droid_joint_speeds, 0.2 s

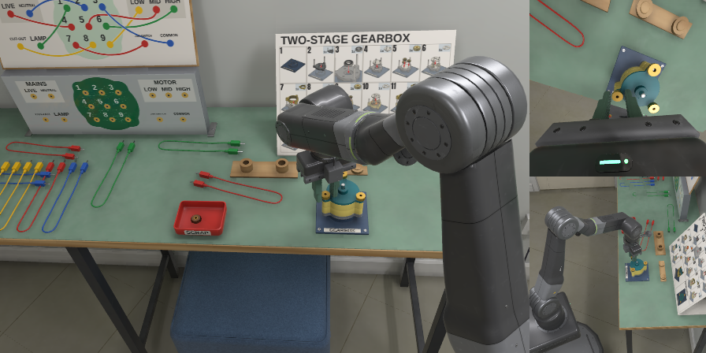R joints -17 34 83 0 63 -166, 555 81 90, 0 0 -100, 5 -100 0, 26. Torso joints 405. Base. Camera -88 352 861, 68 -15 -71, -29 -95 -8

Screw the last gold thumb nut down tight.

[0.00, 0.00, -0.01, 0.00, 0.01, -0.01, 1.00, 0.000, 0.000, 0.000, 0.00]
